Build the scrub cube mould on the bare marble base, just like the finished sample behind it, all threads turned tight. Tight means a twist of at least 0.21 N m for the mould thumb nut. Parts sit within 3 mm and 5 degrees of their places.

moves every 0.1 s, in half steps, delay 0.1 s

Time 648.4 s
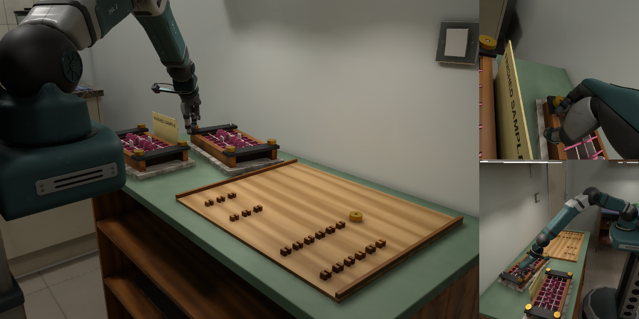C520 R455592583500600500520500598017t515521624i515564624m506543574e438489484

R493504544i499510501
R518500525
R536498502500504500500i500501500
R543500479500508500500i500498500
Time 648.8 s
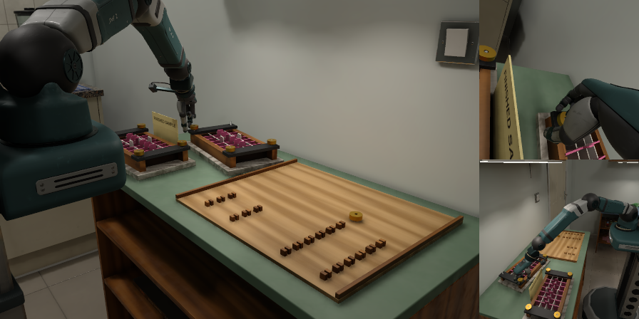C520 R455592590500600500519500598022t515521624i515574625m506544574e439495486

R542502465500508500500
R529502454500506500500
R509500456i500491499
R482498475500498500500i500493500
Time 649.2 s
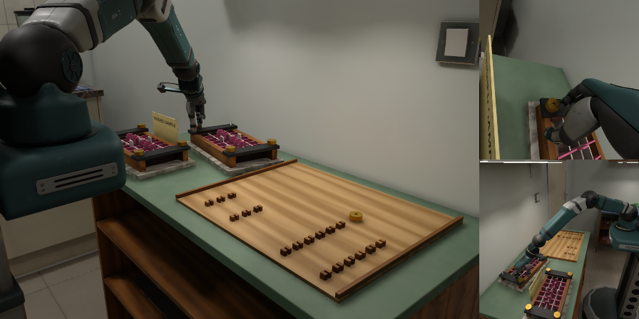C520 R462592583500600500524500597022t515521624i515574625m506544574e442489483

R464500496498494500500i500498500
R457502519498492500500i500501500
R456502535500492500500
R467502546500494500500i500508501
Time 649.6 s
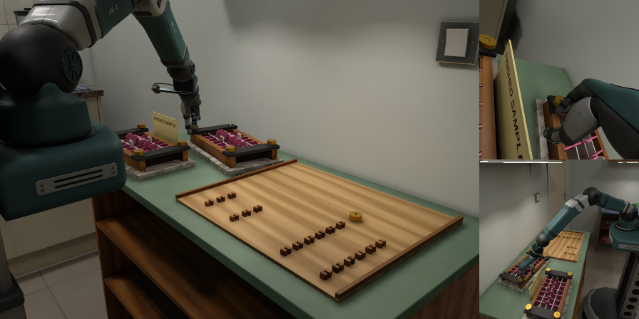C520 R456592583500600500520500598017t515521624i516564624m506544574e438489484

R491504544i499511502
R518502525500502500500
R534498502502506500500i500501500
R543498481500508500500i500498500
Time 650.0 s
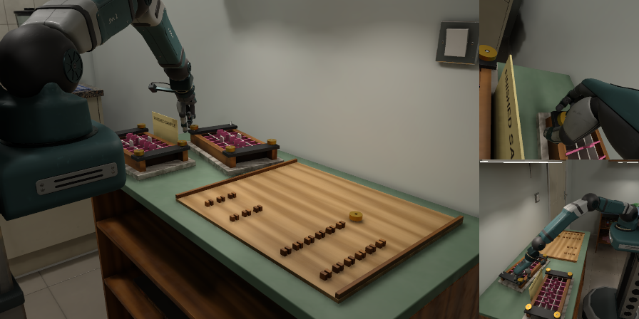C520 R455592590500600500519500598023t515521624i515575626m506544574e439495486

R542500465500508500500
R531502454i499493499
R509500456i500490499
R482500475500498500500i501491499
